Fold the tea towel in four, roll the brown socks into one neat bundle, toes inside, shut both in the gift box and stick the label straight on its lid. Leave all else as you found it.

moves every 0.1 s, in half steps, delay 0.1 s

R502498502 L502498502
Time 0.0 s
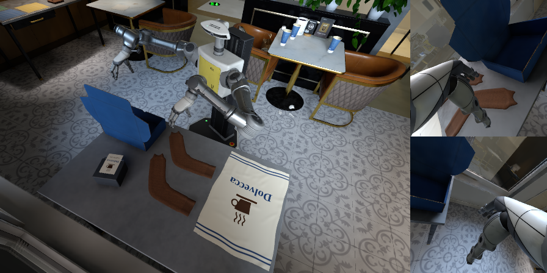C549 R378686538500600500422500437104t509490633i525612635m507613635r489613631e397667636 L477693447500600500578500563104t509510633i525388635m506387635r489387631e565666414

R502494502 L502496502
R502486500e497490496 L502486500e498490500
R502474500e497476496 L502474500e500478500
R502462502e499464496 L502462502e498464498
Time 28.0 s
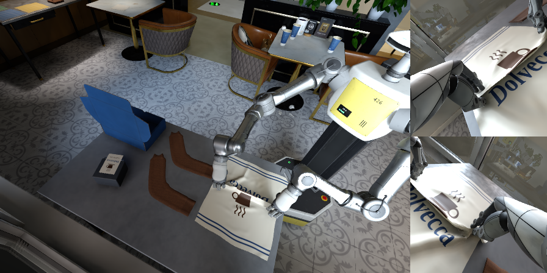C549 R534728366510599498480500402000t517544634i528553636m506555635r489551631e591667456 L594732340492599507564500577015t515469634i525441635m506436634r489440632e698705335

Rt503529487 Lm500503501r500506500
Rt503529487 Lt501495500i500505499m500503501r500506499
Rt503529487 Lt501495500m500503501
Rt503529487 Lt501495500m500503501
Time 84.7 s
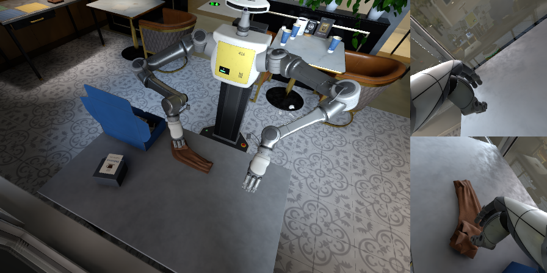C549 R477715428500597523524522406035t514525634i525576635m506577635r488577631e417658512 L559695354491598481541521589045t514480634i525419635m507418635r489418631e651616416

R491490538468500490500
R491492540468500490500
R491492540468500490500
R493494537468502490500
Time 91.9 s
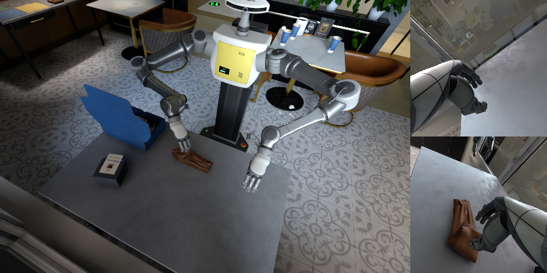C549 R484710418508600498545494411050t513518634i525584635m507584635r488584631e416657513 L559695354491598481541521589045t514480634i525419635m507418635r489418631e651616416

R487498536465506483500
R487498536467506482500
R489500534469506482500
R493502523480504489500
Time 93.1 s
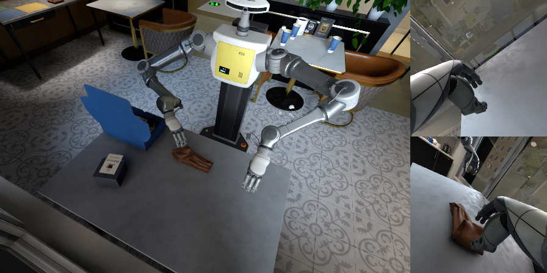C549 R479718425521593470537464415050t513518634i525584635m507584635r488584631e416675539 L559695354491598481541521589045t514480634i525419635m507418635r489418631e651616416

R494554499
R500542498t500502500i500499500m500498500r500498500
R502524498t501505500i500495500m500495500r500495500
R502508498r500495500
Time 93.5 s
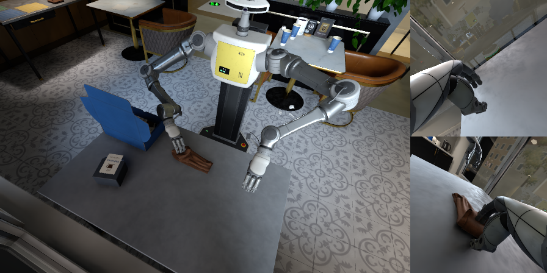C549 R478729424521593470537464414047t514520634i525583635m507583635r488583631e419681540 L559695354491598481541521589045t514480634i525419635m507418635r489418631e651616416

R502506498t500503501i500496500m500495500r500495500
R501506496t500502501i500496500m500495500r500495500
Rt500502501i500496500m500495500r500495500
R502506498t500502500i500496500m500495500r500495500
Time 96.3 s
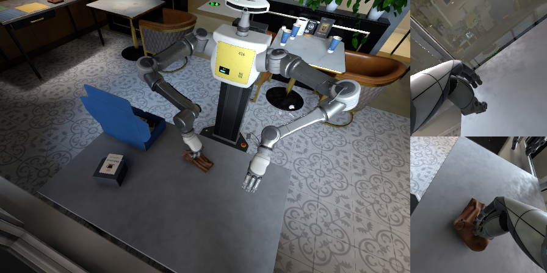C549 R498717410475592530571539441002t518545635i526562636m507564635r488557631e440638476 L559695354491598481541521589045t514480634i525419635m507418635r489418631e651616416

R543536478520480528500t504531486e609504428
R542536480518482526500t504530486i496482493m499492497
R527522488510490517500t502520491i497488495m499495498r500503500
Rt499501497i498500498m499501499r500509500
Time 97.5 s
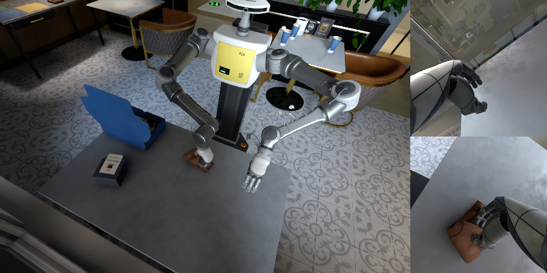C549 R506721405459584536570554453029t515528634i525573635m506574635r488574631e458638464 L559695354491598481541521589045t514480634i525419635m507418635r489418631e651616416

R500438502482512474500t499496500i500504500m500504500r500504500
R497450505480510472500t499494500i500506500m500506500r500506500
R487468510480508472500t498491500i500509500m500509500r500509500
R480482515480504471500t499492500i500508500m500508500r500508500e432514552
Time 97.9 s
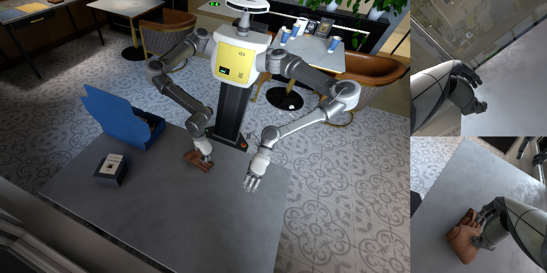C549 R507711405478594525574533442043t514521634i525581635m507581635r488581631e444636473 L559695354491598481541521589045t514480634i525419635m507418635r489418631e651616416

R474490518480502471500
R472492520478502471500
R473496522478502473500
R474496520478502473500
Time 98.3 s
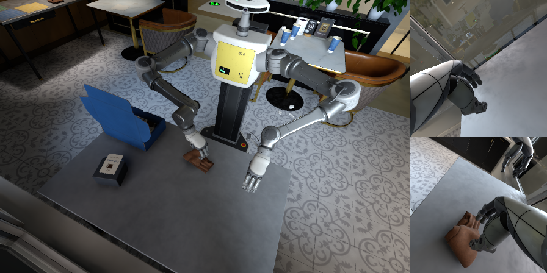C549 R502709408498600509578507437053t513517634i525585635m507586635r488586631e429641486 L559695354491598481541521589045t514480634i525419635m507418635r489418631e651616416

R474498520478500473500
R472498520478500471500
R472498520480502471500
R474498520480502471500
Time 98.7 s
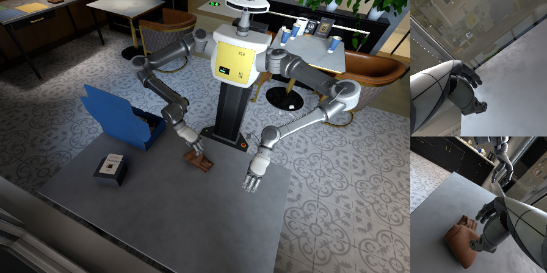C549 R498708411519598493576481438053t513516634i525585635m507586635r488586631e420649501 L559695354491598481541521589045t514480634i525419635m507418635r489418631e651616416

R474500520478500473500
R476500519478500475500
R486500512488502484500
R495500505
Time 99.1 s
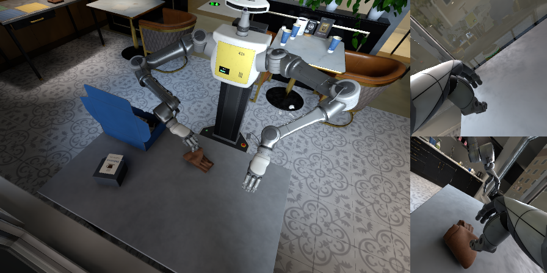C549 R494708413534592480571461441053t513516634i525585635m507586635r488586631e416654511 L559695354491598481541521589045t514480634i525419635m507418635r489418631e651616416

hold
hold
R501522508500514500500
R504544518500528500500
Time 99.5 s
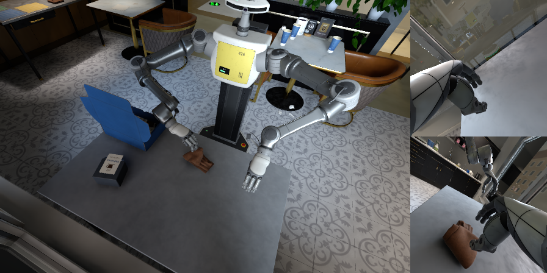C549 R494710413534592479568461438053t513516634i525585635m507586635r488586631e416656513 L559695354491598481541521589045t514480634i525419635m507418635r489418631e651616416

R507552523500534500500
R509552523498536498500
R506552517498532498500
R504550512498524500500
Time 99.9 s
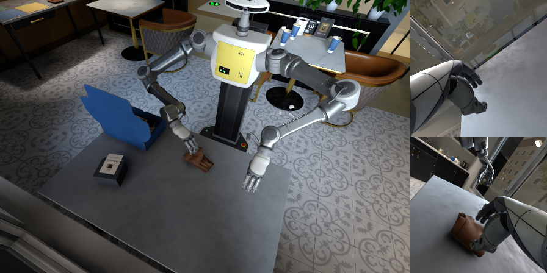C549 R495720417529592472553460425053t513516634i525585635m507586635r488586631e420674522 L559695354491598481541521589045t514480634i525419635m507418635r489418631e651616416

R503546504498514500500
R502542500t500502500i500499500m500499500r500499500
R502526500t501506500i500495500m500495500r500495500
R502510500
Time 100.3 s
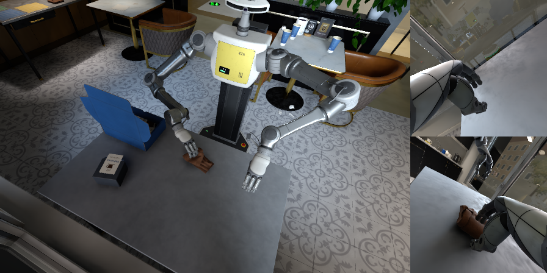C549 R495729417527591469547460421048t514520634i525584635m507584635r488584631e427689529 L559695354491598481541521589045t514480634i525419635m507418635r489418631e651616416

R502506500t500503500i500496500m500495500r500495500
R502504498t500502500i500496500m500495500r500495500
R502504498t500502500i500496500m500495500r500495500
R504504497t500502501i500496500m500495500r500496500
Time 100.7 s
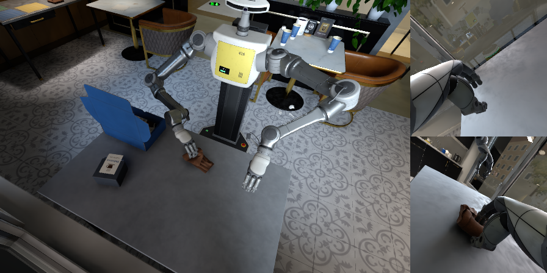C549 R495729416527591469547460421037t514525633i525578635m507578635r488577631e428689528 L559695354491598481541521589045t514480634i525419635m507418635r489418631e651616416

Ri500496500m500495500r500496500
R502504500t500502501i500496500m500495500r500496500
R502506498t500503500i500496500m500495500r500496500
R502506498t501504500i500496500m500495500r500496500
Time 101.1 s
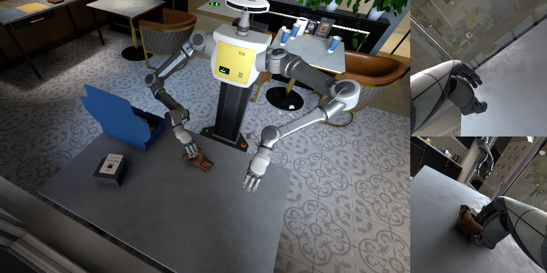C549 R496729415527591469547460421029t515528634i525574635m507573636r488572631e429690528 L559695354491598481541521589045t514480634i525419635m507418635r489418631e651616416

R502506498t501504500i500495500m500494500r500496500
Ri500495500m500494500r500496500
R502506500t501503500i500495500m500494499r500496500
R502506500t501504500i500494500m500493499r500496500
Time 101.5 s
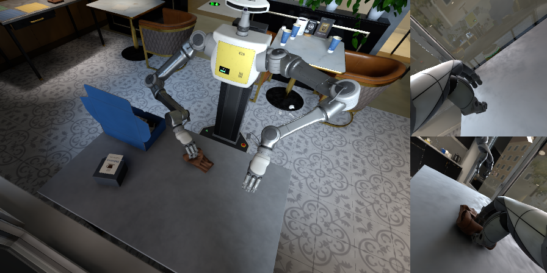C549 R496730415527591469547459421022t515531634i525570636m507569636r488568631e429690527 L559695354491598481541521589045t514480634i525419635m507418635r489418631e651616416

R502508500i500494500m499499499r500496500
R502508500t501505500i499493499r500496500
R502508500t501505500i499492499r500495500
R502506498502500502500t501506500i499497499r500495500
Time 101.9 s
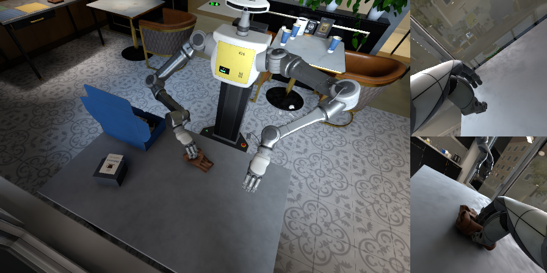C549 R497730414527591468547459422018t516533635i525567636m506568635r488563631e429690527 L559695354491598481541521589045t514480634i525419635m507418635r489418631e651616416

R507490491511494509500t501505499i499495499r500498500
R510468484520486515500t502517495i498488496m500496499r500498500
R514454482527482518500t503526490i498483494m500493498
R514450482527482518500t503529488i498482493m500492497
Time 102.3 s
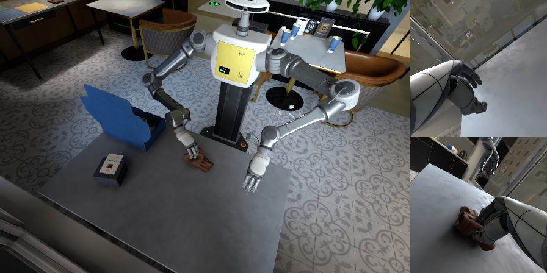C549 R498726412522595479554470421011t516538634i525564636m506566635r488561632e427683519 L559695354492598481541521589045t514480634i525419635m507418635r489418631e651616416

R520452483525482519500t503527488
R524458483525482521500t503527489
R529466480523482523500t503527489r500498499
R533474479523482523500t503527489i496482493m500493498r500497499
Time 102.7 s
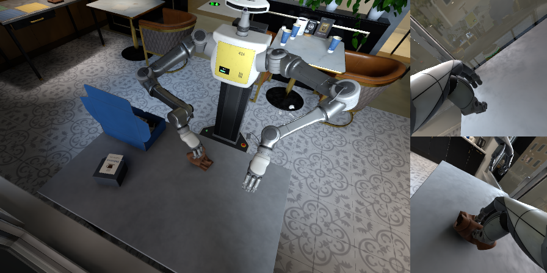C549 R503717408507600501568496427009t517539634i526563636m506565634r488561632e428659495 L559695354491598481541521589045t514480634i525419635m507418635r489418631e651616416

R537480479523482523500t503527488
R539484478521482523500t503528488
R539494478519484524500t503528488i496482493
R539504476519486524500t503528488
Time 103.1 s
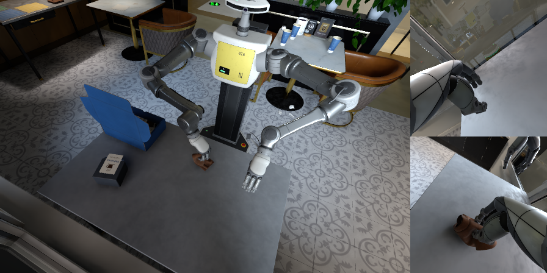C549 R510715403489598518576520438008t517539634i525562636m507564634r488560632e441649477 L559695354491598481541521589045t514480634i525419635m507418635r489418631e651616416

R537516477520488526500t503529488m499493497r501497499
R537524475518488526500t503529488
R539530474518490526500t503529488i498482493
R537532477516490526500t503529488m500494498r500498500
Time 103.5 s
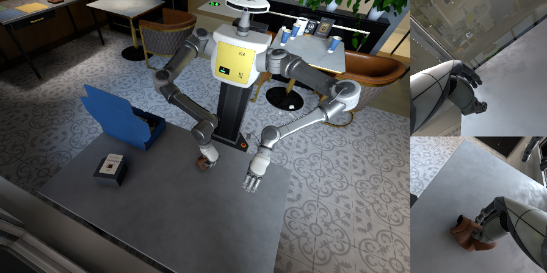C549 R518720398470590530575542449008t516538634i525562636m506563634r489559632e462646464 L559695354491598481541521589045t514480634i525419635m507418635r489418631e651616416

R524522487508494517500t502522491i498487495m500497499r500501500
Rt500507497i499499498m501503500r500507500
Rt499495500i499507500m501507501r500508499
Rt499492500i500508500m500507501r500509499
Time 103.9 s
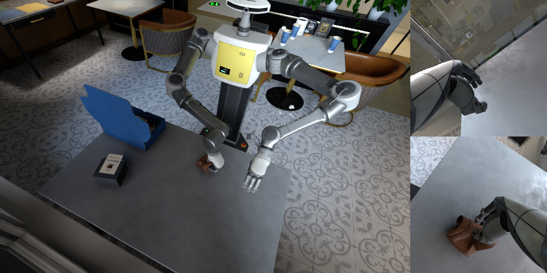C549 R520723396462586533573550453011t516538634i525564635m506566635r489564632e472646460 L559695354491598481541521589045t514480634i525419635m507418635r489418631e651616416

Rt499492500i500507500m500505501r500506500
Rt499494500m500502500
Rt500499500i500501500m500499500
R500494502t500499500m500501500r500502500
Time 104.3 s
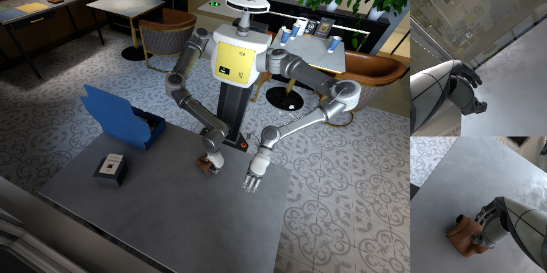C549 R520723396462586533573550453027t515528634i525572636m507571635r489571632e472646460 L559695354491598481541521589045t514480634i525419635m507418635r489418631e651616416

R502470500493500491500t500497500i500504500m500504500r500505500e482484502
R504442497487502480500t500499500i500501500m500502500r500502500
R500436502484506474500t500497500i500503500m500503500r500503500
R495446507482508472500t499495500i500505500m500506500r500506500
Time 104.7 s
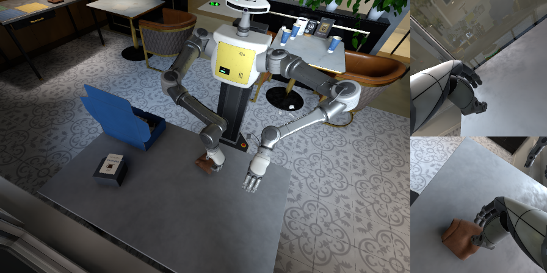C549 R522715395470592527576540449031t515527634i525574636m507574636r489575632e466643461 L559695354491598481541521589045t514480634i525419635m507418635r489418631e651616416

R486466514482508474500t499491500i500509500m500509500r500509500
R479480521482508474500t498490500i500511500m500510500r500510500
R475488526482508474500t498489500i500511500m500510500r500510500
R474492528482508474500t498489500i500511500m500511500r500511500
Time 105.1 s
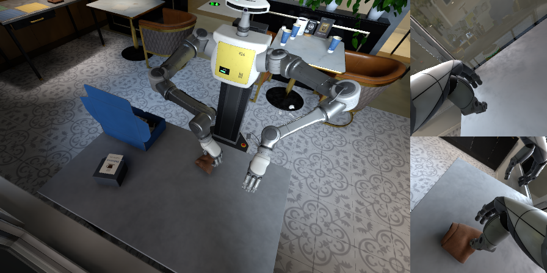C549 R519709398492599514579515440055t513515634i525587636m507587636r489587632e446646472 L559695354491598481541521589045t514480634i525419635m507418635r489418631e651616416

R474494528482508474500t498489500i500510500m500511500r500511500
R475494526483508476500t498490500i500510500m500511500r500511500
R482496517488506484500t498490500i500510500m500510500r500510500
R493498509t498490500i500510500m500510500r500510500 L500498502
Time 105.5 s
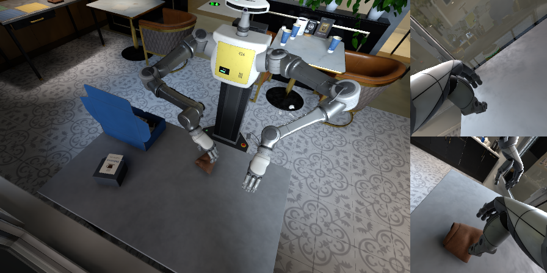C549 R515707402507600502576496435080t511503634i525599636m507599636r489600632e436652482 L559695354491598481541521589045t514480634i525419635m507418635r489418631e651616416

Rt499490499i500510499m500510499r500510499
Rt499494499i500505500
Ri500503500m500503500
hold
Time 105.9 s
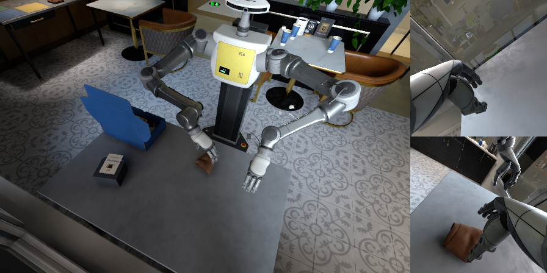C549 R515707402509600502576495435103t509492633i525611635m507611635r489611631e435654484 L559695354491598481541521589045t514480634i525419635m507418635r489418631e651616416

hold
R499522504502498502500
R501546506502496502500
R503556506502494502500
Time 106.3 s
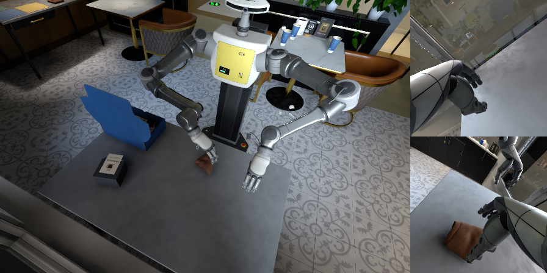C549 R515712402508600503577496436103t509491633i525611635m507611635r489612631e436656484 L559695354491598481541521589045t514480634i525419635m507418635r489418631e651616416

R503556506501494504500e517522494
R501556506501494504500e517520494
R501554506500494502500e516520496
R501556506502496502500e520526495
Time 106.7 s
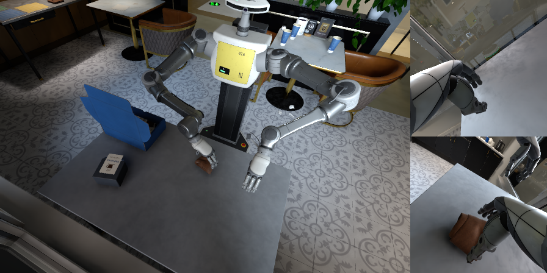C549 R515725403505600505580498440103t509491633i525611635m507611635r489612631e439660483 L559695354491598481541521589045t514480634i525419635m507418635r489418631e651616416

R501550506502496502500
R501530506
R501510504
hold
